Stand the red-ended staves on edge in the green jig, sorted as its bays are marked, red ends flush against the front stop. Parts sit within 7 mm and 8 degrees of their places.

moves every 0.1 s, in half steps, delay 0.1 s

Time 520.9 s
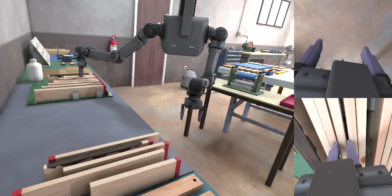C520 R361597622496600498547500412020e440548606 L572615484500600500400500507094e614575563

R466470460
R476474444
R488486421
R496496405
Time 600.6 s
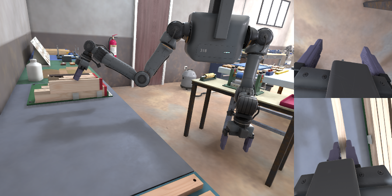C520 R392573515459588478454500589017e494564513 L607615417500600500400500508094e649575496

R472500602500500500500
R470498602
R468498601
R468498599
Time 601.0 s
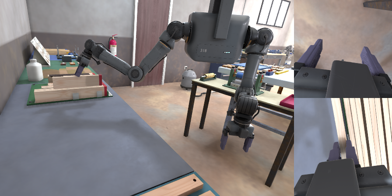C520 R385573538459588478453501588017e485559518 L607615417500600500400500508094e649575496

R467498598
R466500600
R467502598
R469506591
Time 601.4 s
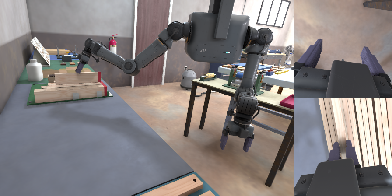C520 R378574560459588478453501588017e476550529 L607615417500600500400500508094e649575496

R473508580
R485508560502500501500
R495504538
R500502519
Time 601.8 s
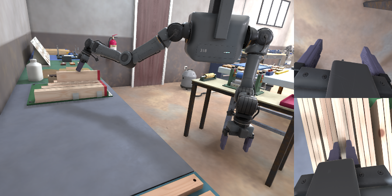C520 R372575577459588478453500588017e470541541 L607615417500600500400500508094e649575496

hold
hold
hold
hold
hold
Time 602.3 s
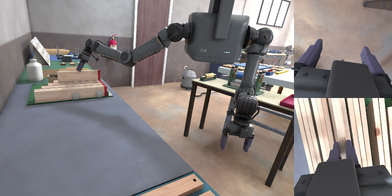C520 R372575579459588478453500588017e470540542 L607615417500600500400500508094e649575496

R502502501
hold
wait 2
B499500500
B492495500
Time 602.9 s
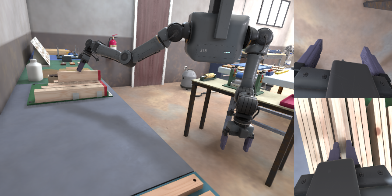C520 R373576579459588478453500588017e470541542 L607615417500600500400500508094e649575496

R500498500 B480487500
B467479500
B460475500
B460475500
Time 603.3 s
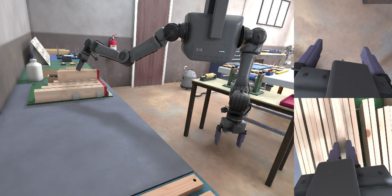C520 R367576590459588478453500588017e466541550 L601615428500600500400500508094e645575504

B467480500
B480488500
hold
hold
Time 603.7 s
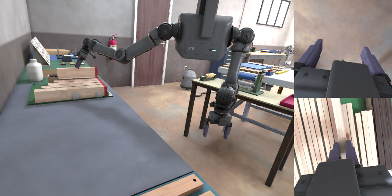C520 R360575604459588478453500588017e458541565 L594616442500600500400500508094e637575519

hold
hold
hold
hold
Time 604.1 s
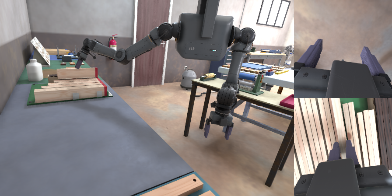C520 R361576602459588478453500588017e458541565 L595615440500600500400500508094e637575519

hold
R498504499
R496506499
R498506499
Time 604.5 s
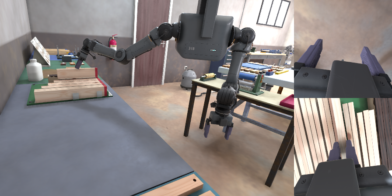C520 R360576602459588478453500588017e458541565 L595615440500600500400500508094e637575519

R498504499
hold
hold
hold
hold
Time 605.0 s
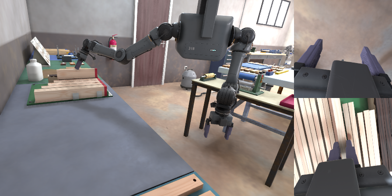C520 R360577602459588478453500588017e458541565 L595615440500600500400500508094e637575519

R502508501499502502500
R501518503499502504500
R503528503
R504534506499500502500
R504550506499500504500
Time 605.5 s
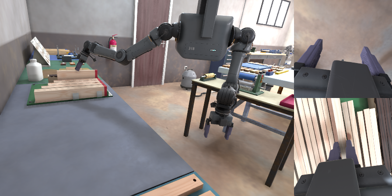C520 R360581602457588478454500589017e459542565 L595615440500600500400500508094e637575519

R507562505
R509554505
R507536505499500502500
R503520503
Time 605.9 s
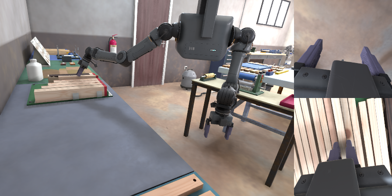C520 R362592604456587477454499589017e461545565 L595615440500600500400500508094e637575519

R504512501
R502506501
hold
hold
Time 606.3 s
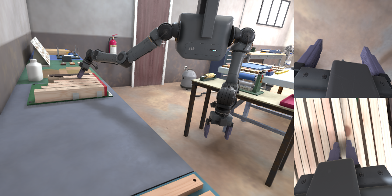C520 R363596604455586477454499589017e462546565 L595615440500600500400500508094e637575519

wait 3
R499498502
hold
R498498499
hold
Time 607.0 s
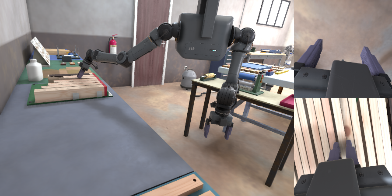C520 R363596604455586477454499589017e462545565 L595615440500600500400500508094e637575519

R500498500
R500500500500500500510
R500500500500500500503
hold
hold
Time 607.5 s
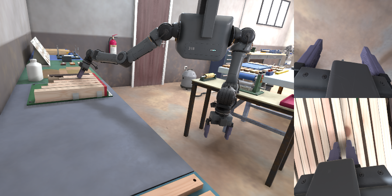C520 R362596604455586477454499589017e462545565 L595615440500600500400500508094e637575519

hold
hold
hold
hold
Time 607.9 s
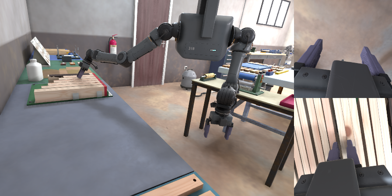C520 R362595604455586477454499589020e462545565 L595615440500600500400500508094e637575519

R500488500500500500540
R501472496500500500540
R506448483498500499540
R512430466498500499540
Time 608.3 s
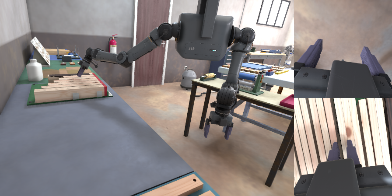C520 R363591603455586477454499589020e461545564 L595615440500600500400500508094e637575519

R519426447500500500540
R524434432500500500540
R531454420500500500540
R534474410500498500538
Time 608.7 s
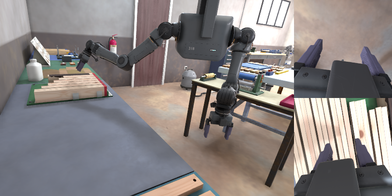C520 R367576591455586477454499589061e464550555 L595615440500600500400500508094e637575519

R537490403
R537498403499500497500
R537502403
R537502405
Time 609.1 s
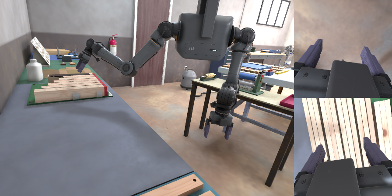C520 R375573570455587477454499589094e472558543 L595615440500600500400500508094e637575519

R537502405
R535502404
R535500404
R534500406
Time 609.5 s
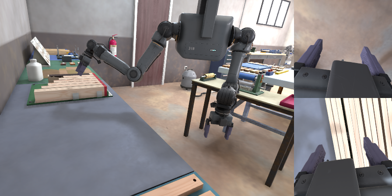C520 R383573549455587477454499589094e483565535 L595615440500600500400500508094e637575519

R536502407
R537502405
R535502404
R534500406501498498500
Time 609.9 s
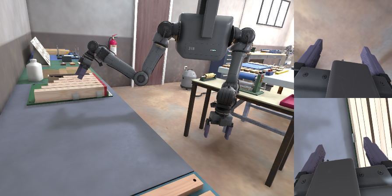C520 R391574528456587477454500589094e493569532 L595615440500600500400500508094e637575519

R534500406
R535500404501500498500
R535502404
R533502408499498497500
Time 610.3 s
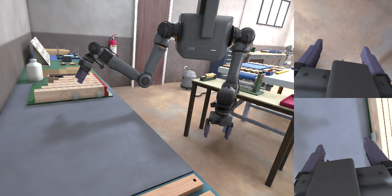C520 R399574507457587478454499589094e498572536 L595615440500600500400500508094e637575519

R531500415499498496500
R529498425
R528500451
R528502476
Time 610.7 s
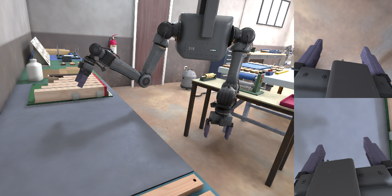C520 R406574489458588478453500588094e497572538 L595615440500600500400500508094e637575519

R518500492
hold
hold
hold
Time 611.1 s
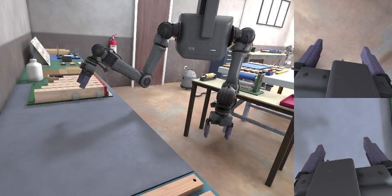C520 R409574487458588478453500588094e498572539 L595615440500600500400500508094e637575519

hold
hold
hold
hold
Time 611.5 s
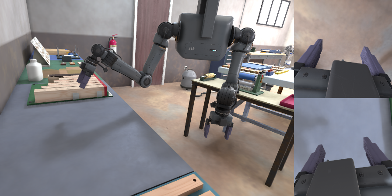C520 R409574487459588478453500588094e498572539 L595615440500600500400500508094e637575519

hold
hold
hold
hold
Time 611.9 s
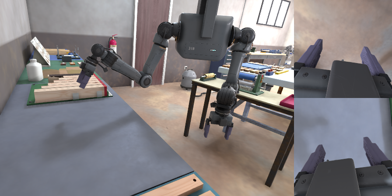C520 R409574487459588478453500588094e498572539 L595615440500600500400500508094e637575519

done
